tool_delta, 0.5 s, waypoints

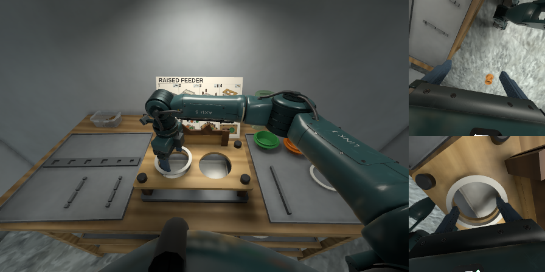R -107 399 330, 1 100 0, 27 -1 96, 85. L -440 258 55, 0 100 1, 34 1 -94, 110. Base. Head -10 42. Camera 534, 0 67 74, 100 0 0

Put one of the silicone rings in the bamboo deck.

R499498506500500500513 L500500500 B500500500
